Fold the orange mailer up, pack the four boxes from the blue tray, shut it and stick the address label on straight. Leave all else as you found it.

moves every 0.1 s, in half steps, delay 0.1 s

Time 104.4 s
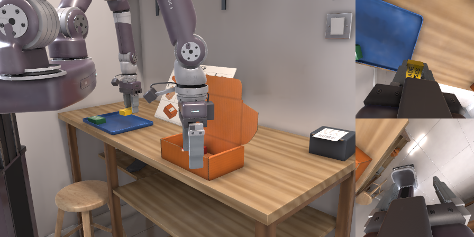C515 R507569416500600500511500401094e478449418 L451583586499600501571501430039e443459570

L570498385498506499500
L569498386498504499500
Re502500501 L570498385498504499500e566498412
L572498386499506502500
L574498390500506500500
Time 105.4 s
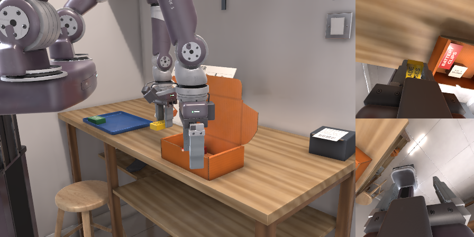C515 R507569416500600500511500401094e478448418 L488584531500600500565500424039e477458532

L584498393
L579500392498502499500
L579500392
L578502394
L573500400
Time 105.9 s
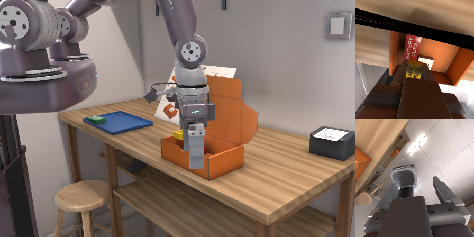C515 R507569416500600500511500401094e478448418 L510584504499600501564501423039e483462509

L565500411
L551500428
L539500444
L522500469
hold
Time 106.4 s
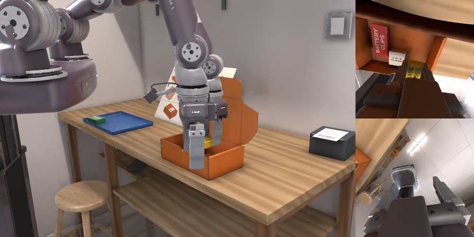C515 R507569415500600500511500401094e478448418 L525584485499600500564501423039e485470496

L500498500
hold
L497502500
L496518502
L495536503
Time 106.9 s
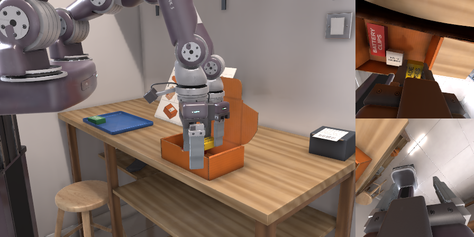C515 R507569415500600500511500401094e478448418 L525585485500600500564500423039e486471495

L495554503
L496564502
L497562500
L497552500
L499538502
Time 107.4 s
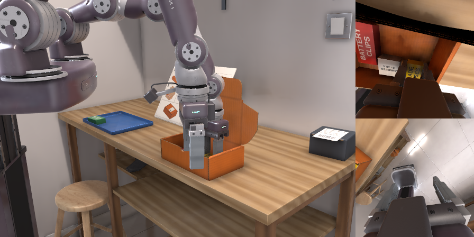C515 R507569415500600500511500401094e478448418 L525600485499600500564501423039e488483495

L499526502
L499512502
L497502500500500500510
L496500502500500500506
hold
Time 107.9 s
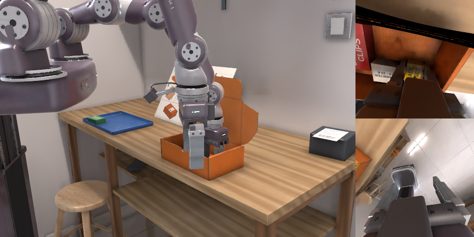C515 R507569415500600500511500401094e478448418 L525605485500600500564500423049e489489495

hold
L499494502
L499472502
L497444500
L499412502
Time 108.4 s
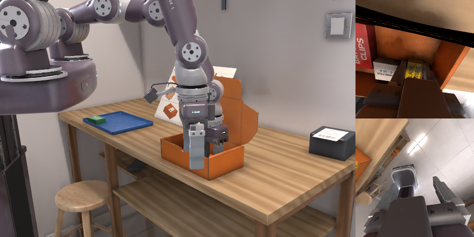C515 R507569415500600500511500401094e478448418 L525601485500600500564500423045e489487495

L494398508500500500540
L472412536500500500540
L446440569500500500534
L428468596
L419488607500500503500
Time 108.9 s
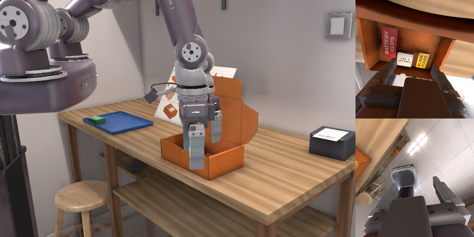C515 R507569415500600500511500401094e478448418 L515581497501600499563499423094e483462503

L416498610
L418500608502498501500
L416500607502496501500
L415502606
L415502606502498501500
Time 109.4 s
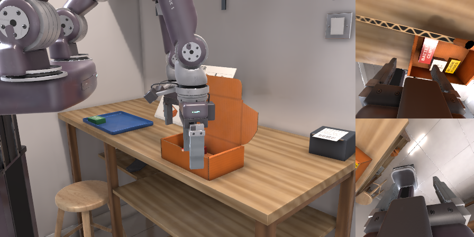C515 R507569416500600500511500401094e478448418 L497581522501600499565499424094e479457518

L415502606502498501500
L413500605500496503500
L414500600499496502500
L414500597
L412500596500498500500
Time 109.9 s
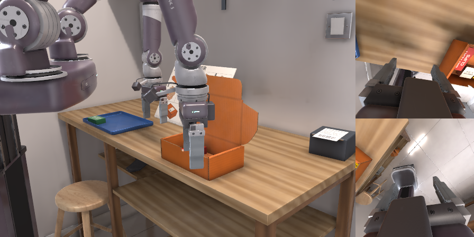C515 R507569416500600500511500401094e478448418 L472582551500600499566499425094e467456549

L411498598
L411496598502496501500
L408496598
L410498599502496501500
L411498601
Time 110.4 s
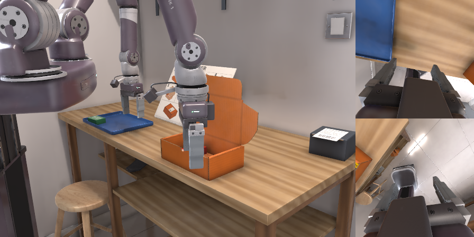C515 R507569416500600500511500401094e478448418 L447583574501600499568499427094e444457570

L411498601e411504552
L407496602502498501500e406506536
L410496602502496501500e407510524
L407496600503496500500
L403500594
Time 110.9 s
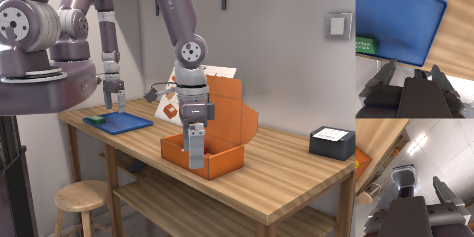C515 R507569416500600500511500401094e478449418 L426583597500600499570499428094e425458580

L403500594502498501500
L406502591502496501500
L417502580
L427502570
L442500554
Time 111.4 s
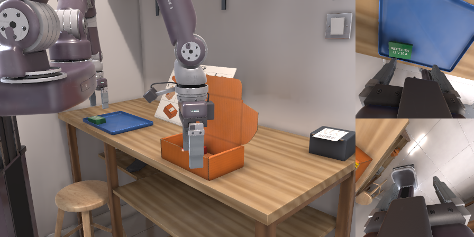C515 R507569416500600500511500401094e478449418 L403584619501600499571499430094e407465586

L458498541502498501500
L477498523
hold
L497498500
hold
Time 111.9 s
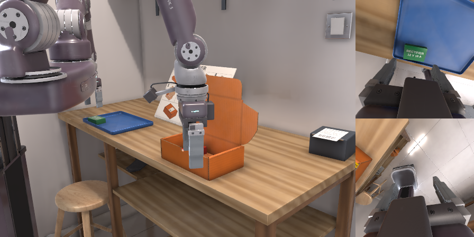C515 R507569416500600500511500401094e478449418 L396584626500600499572499430094e402470587

L498502499
L498518496
L497536495
L495552493
L495562493
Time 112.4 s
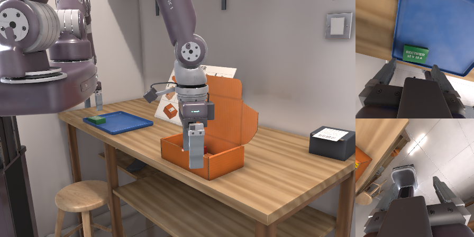C515 R507569416500600500511500401094e478449418 L395589626500600500572499430094e401473588

L497562495
L497554495
L498540496
L498526499502498501476
L498512499
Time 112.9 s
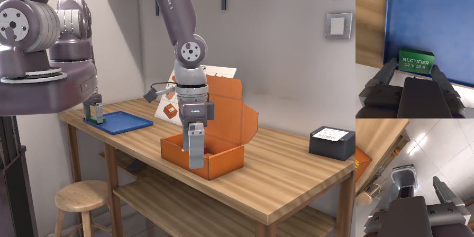C515 R507569416500600500511500401094e478449418 L395603626500600499572499430093e400486591

hold
hold
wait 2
L500498497500500500490
L500474497
L501446498
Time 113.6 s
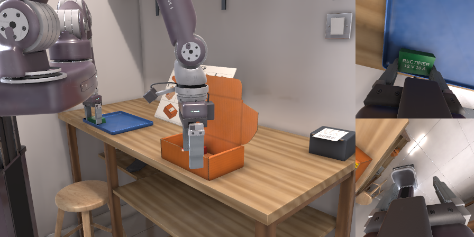C515 R507569416500600500511500401094e478449418 L395604625500600499572499431077e400486591

L508414493502502501500
L520400478500502500500
L547420450498502499500
L575452424498504499500
L590480408
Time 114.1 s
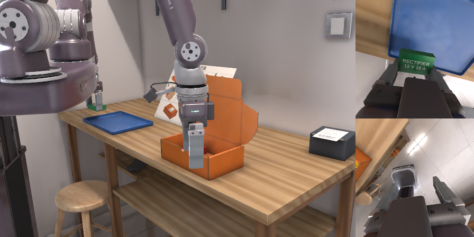C515 R507569416500600500511500401094e478449418 L399586621500600500572500430077e404468586

L594492403498504499500
L594496403
L594496403498504499500
L592496402
L592498402498504499500
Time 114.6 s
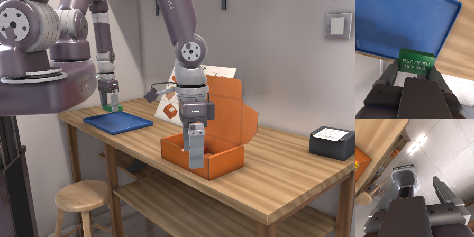C515 R507569416500600500511500401094e478449418 L424583598500600501569501428077e422459580

L592498405
L592496405497504500500
L593494408e593494433
L594494409498504499500e592496425
L594494409e589496419
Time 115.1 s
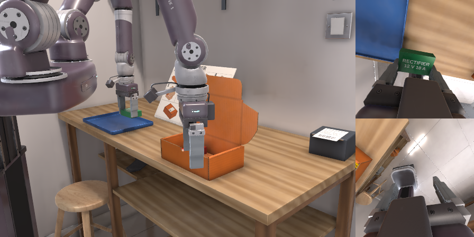C515 R507569416500600500511500401094e478448418 L451583571499600499567500426077e451457564

L590498405501504498500
Re498500499 L587498405e585500417
L587500405498504499500e572504409
L590500405
L588500404498504499500
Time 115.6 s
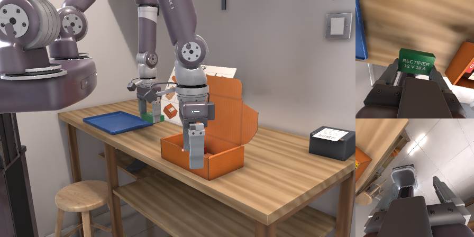C515 R507569416500600500511500401094e478449418 L474583549499600500565501424077e469457546

L589496402
L592496402500504500500
L593498400
L589500399
L587500398
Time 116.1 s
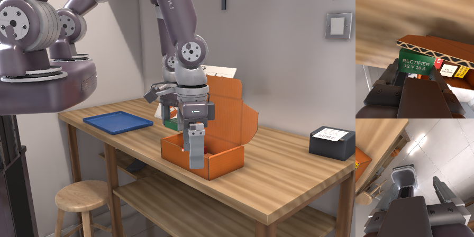C515 R507569416500600500511500401094e478449418 L497584525499600501563501423077e480459522

L586500400
L580500408
L570500417
L557498433
L544498448
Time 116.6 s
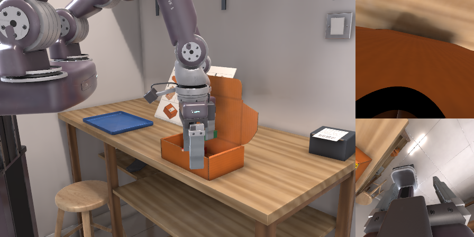C515 R507569415500600500511500401094e478449418 L518584501499600500563501423077e485466505

L525498471
L509498489
hold
hold
hold
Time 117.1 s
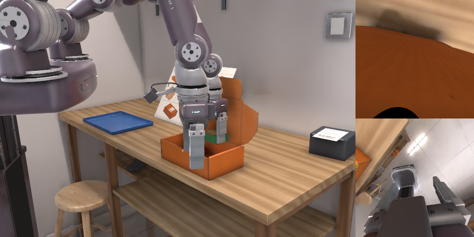C515 R507569415500600500511500401094e478449418 L525584494499600500563500423077e486470501

hold
L498498503
hold
L498498503
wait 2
L504516508
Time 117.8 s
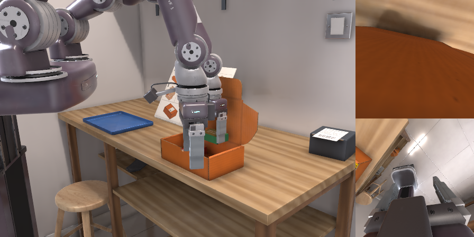C515 R507569416500600500511500401094e478449418 L525584494499600500563500423077e486470501

L512534514
L513554513
L508562509
L502562504
L499554502500502497500
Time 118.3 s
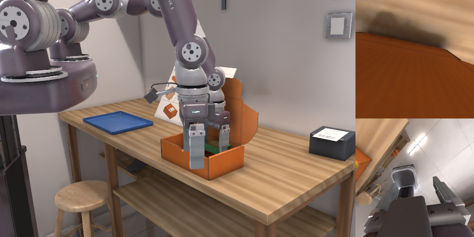C515 R508569416500600500511500401094e478449418 L527596497499600500563501423077e489480503

L497540500
L497526500
L497512500
L497504500500500500510
L497502500500500500506
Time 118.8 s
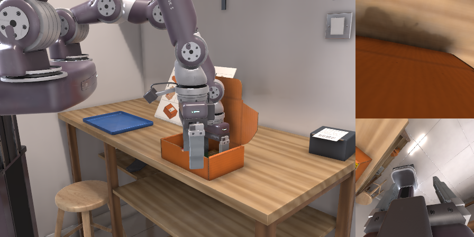C515 R507569416500600500511500401094e478449418 L527604497500600499563499422079e490488503

hold
hold
L497494500
L497472500
L497444500
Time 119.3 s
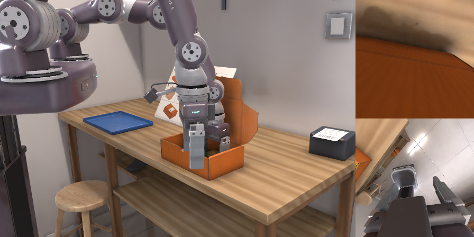C515 R507569416500600500511500401094e478449418 L527603496500600500563500422083e490487502

L496414499
L490396500502500501460
L468390508502500501460
L442396518499500502460
L413416531499498502460
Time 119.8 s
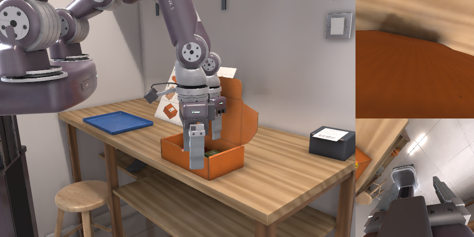C515 R507569415500600500511500401094e478449418 L523581497501600500563500422043e485468503

L392436537500498503466
L381448542
L383452543
L391454539
L402458535
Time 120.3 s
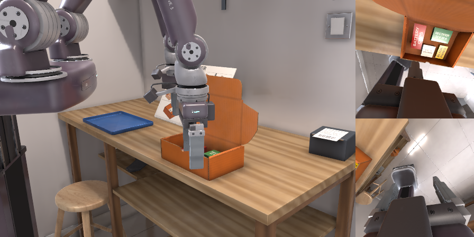C515 R507569416500600500511500401094e478449418 L496565506501600499563499423000e471445509

L419468528
L437476522
L463486512
hold
L496498502
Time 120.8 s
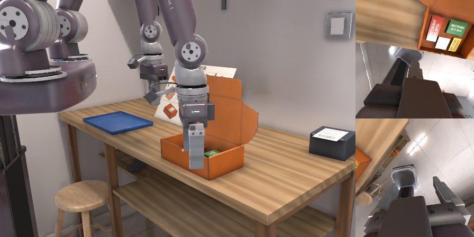C515 R507569416500600500511500401094e478449418 L480559512500600500563500423000e459435513

hold
hold
B501496507
B502489520
B503481535
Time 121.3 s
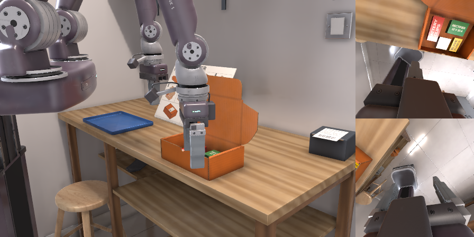C515 R509569417500600500514500401094e479449418 L479559512500600499565500424000e459435512

B504474547
B506467558
B507463568
B508460574
B508458577
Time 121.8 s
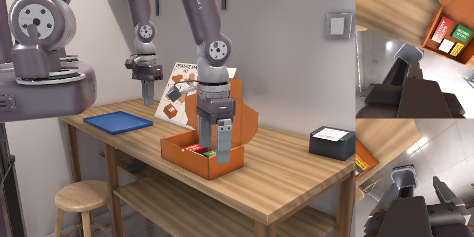C515 R523569424500600500534500406094e494449419 L473559511500600500580500440000e453435507

B509457578
B508460574
B507463568
B506468558
B505474547
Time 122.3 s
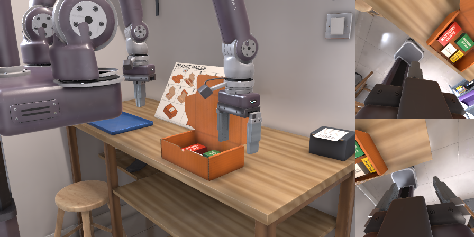C515 R538569436500600500557500418094e510449425 L468559507500600500592500462000e449435499

B503482534
B501490519
hold
hold
hold
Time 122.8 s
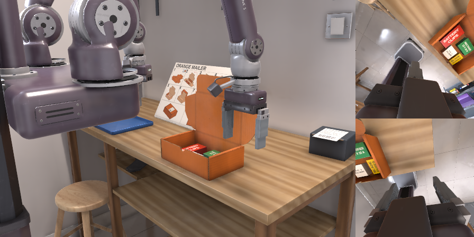C515 R540569440500600500562500422094e514449427 L466559507500600500595500468000e448435497

hold
hold
R513496510507480498460 L519488492504520501500
R524492524515460494460 L540476485509540502500
R532488530518452494460 L553470481512550501500
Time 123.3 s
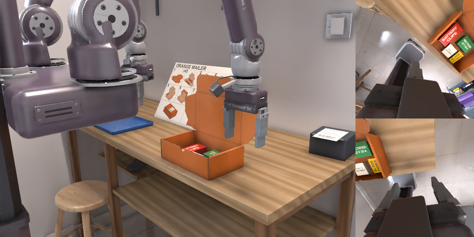C515 R542569442501600503569501428070e514449426 L468557506499600502591501459000e448435496

R531488529518452494487 L556470480512554501500
R531488529519450492500 L559468480512554501500
R531490532519450492500 L557468479512556501500
R531488532519450492500 L557468479510556500500
R529488531519450492500 L558468482510556500500
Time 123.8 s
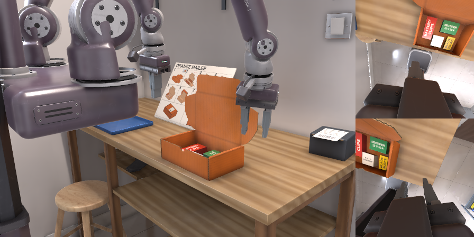C515 R550566450502598519594505465042e515451424 L484549501501599513561510422000e450432486

R528488529519450492500 L558468482512554501500
R527488531518450494500 L559468480512554501500
R524490534518452494500 L559468480512554501500
R523492536519452492500 L559468480512556501500
R520492536519452492500 L559470483512556501500
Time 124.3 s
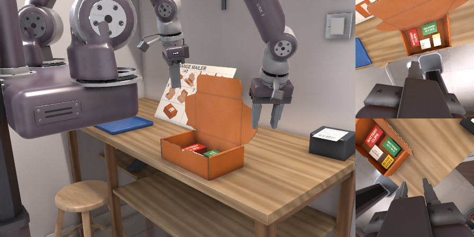C515 R559564459494593535599501514042e519458422 L501540496508597522511521403000e452431478

R517492536519450492500 L562470485512556501500
R513492538519452492500 L565472495510554500500
R513494538517452491500 L566476503510554500500
R510496539516454492500 L565482515513556500500
R507496533515460494500 L566486523513556500500
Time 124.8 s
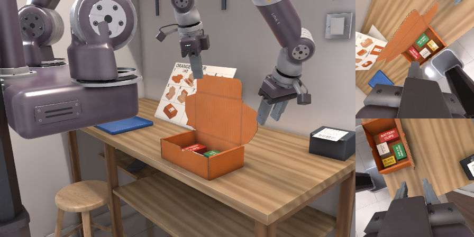C515 R563563469482588544583490554042e525466424 L519534495518595525463531412000e456433477

R501498521511476496500 L561490532513554500500
L556494536510552500500
R497496500 L547496534510546500500
R498496499500500500500 L535496530508536499500
L516498518504522498500
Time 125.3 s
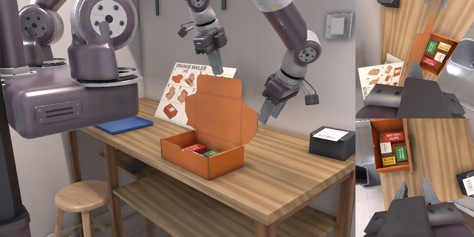C515 R564563471479586546577486562042e526469425 L532533503527593524431536437000e461437481

R497498500 L505498507501508498500
hold
hold
hold
hold
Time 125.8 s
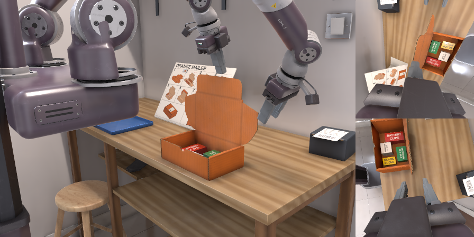C515 R564563471479586546577486563042e526469425 L534533504529593524428537442000e462438482

R496498502 L494500501
R495498503
L494498501
hold
R497496500
hold
R492500507 Le509494502
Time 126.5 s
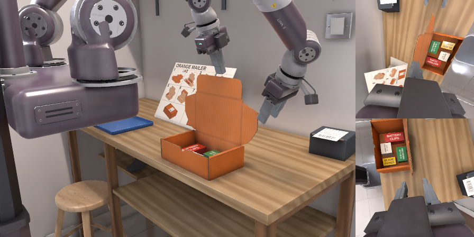C515 R564563472479586546577486563042e526469426 L534533504529593524428537442000e462438482

R480510520
R466518537
R451528553
R448528561
R447528555
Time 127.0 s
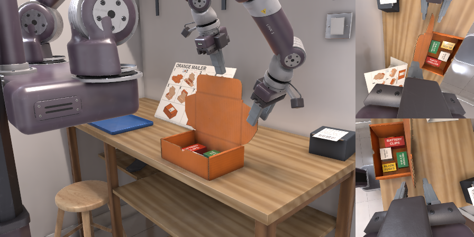C515 R556567481478587545577486563042e524470430 L534533505529593524428537442000e463437482

R456524547
R466518537
R475512526500500500474
R484504510
R488500499501502498472
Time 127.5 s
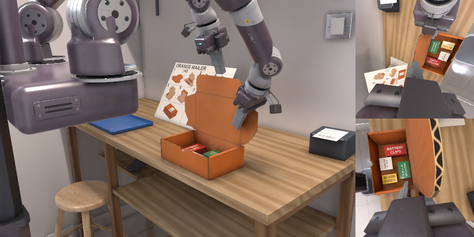C515 R547573491479587545577486563016e520473437 L534533505529593524428537442000e463437482

R489498491
R489498491504500495500 L496504499
R488500493505500494500 L494520498
R489502494505500494500 L492538497
L494546495
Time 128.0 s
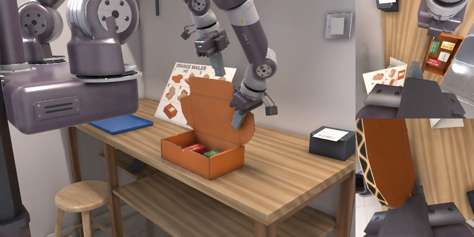C515 R545573489482586548577482562007e518472436 L533536504529593524428537442000e463438482

L489540491
L476520482498500503500
L464506474494500508500
L459508471491500511500
L459520471489500514500
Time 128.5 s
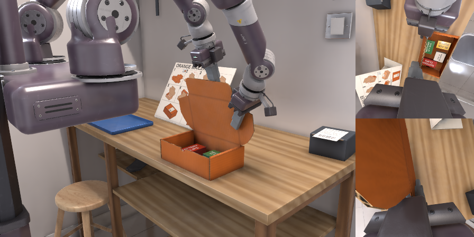C515 R545573489483586549576480562007e517471435 L529543500526594521427534441000e465440481

L461534472486500517500
L466548478485500519500
L473562486487500520500
L482568496488500519500
L493554505489500517500
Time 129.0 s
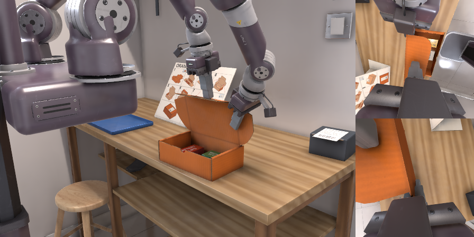C515 R544573489482585549576480562007e518472435 L523553495513599510423516438000e470445483

L497540508490500515500
L498536509493500512500
L499532507494500508500
L501520506496500505500
hold
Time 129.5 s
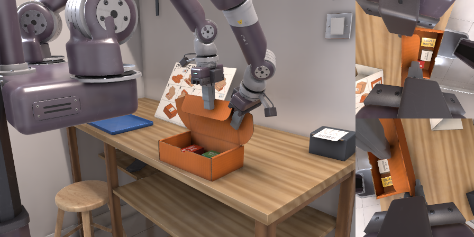C515 R545573489481585549576481562007e518472436 L524560496505600504422506437000e474452485

hold
hold
L489490494505500494500
L483474489510500487500
L483452489515500481500
